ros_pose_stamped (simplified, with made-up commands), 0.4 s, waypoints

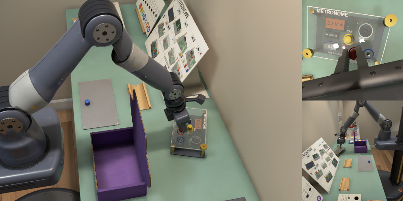R 598 52 77, 27 2 -96, 10 -100 0, 19. Base. Camera 290 -728 1054, 16 68 -71, 98 -21 3
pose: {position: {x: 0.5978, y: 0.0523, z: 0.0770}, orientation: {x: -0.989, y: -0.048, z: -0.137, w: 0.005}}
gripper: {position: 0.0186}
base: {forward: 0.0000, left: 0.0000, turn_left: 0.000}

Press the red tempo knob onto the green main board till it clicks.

pose: {position: {x: 0.5979, y: 0.0520, z: 0.0722}, orientation: {x: -0.989, y: -0.049, z: -0.142, w: 0.008}}
gripper: {position: 0.0002}
base: {forward: -0.0001, left: 0.0000, turn_left: 0.000}
